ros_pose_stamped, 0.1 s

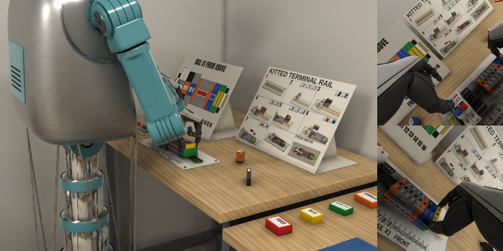R 369 -6 874, 0 -2 -100, 100 -1 0, 19, tips 14 23 124, 16 70 125, 7 45 63. L 392 174 950, -2 -11 -99, -98 18 0, 35, tips 15 -12 124, 15 -81 125, 6 -44 74. Base. Camera -446 -1428 1402, 48 84 -27, 87 -50 0
right_pose: {position: {x: 0.3693, y: -0.0064, z: 0.8737}, orientation: {x: 0.712, y: 0.702, z: -0.005, w: 0.007}}
right_gripper: {position: 0.0190}
right_thumb: {thumb_x: 0.0145, thumb_y: 0.0233, thumb_z: 0.1237}
right_index: {index_x: 0.0158, index_y: 0.0699, index_z: 0.1248}
right_middle: {middle_x: 0.0066, middle_y: 0.0446, middle_z: 0.0631}
left_pose: {position: {x: 0.3920, y: 0.1738, z: 0.9504}, orientation: {x: 0.638, y: -0.768, z: 0.036, w: 0.045}}
left_gripper: {position: 0.0351}
left_thumb: {thumb_x: 0.0150, thumb_y: -0.0123, thumb_z: 0.1240}
left_index: {index_x: 0.0154, index_y: -0.0811, index_z: 0.1251}
left_middle: {middle_x: 0.0064, middle_y: -0.0439, middle_z: 0.0740}
base: {forward: 0.0000, left: 0.0000, turn_left: 0.000}

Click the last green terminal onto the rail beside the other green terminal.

right_pose: {position: {x: 0.3653, y: -0.0092, z: 0.8587}, orientation: {x: 0.711, y: 0.703, z: -0.018, w: 0.006}}
right_gripper: {position: 0.0037}
right_thumb: {thumb_x: 0.0173, thumb_y: 0.0440, thumb_z: 0.1181}
right_index: {index_x: 0.0181, index_y: 0.0493, index_z: 0.1184}
right_middle: {middle_x: 0.0067, middle_y: 0.0447, middle_z: 0.0631}
left_pose: {position: {x: 0.3763, y: 0.1940, z: 0.9455}, orientation: {x: 0.623, y: -0.779, z: 0.051, w: 0.049}}
left_gripper: {position: 0.0355}
left_thumb: {thumb_x: 0.0151, thumb_y: -0.0121, thumb_z: 0.1240}
left_index: {index_x: 0.0154, index_y: -0.0813, index_z: 0.1251}
left_middle: {middle_x: 0.0065, middle_y: -0.0439, middle_z: 0.0741}
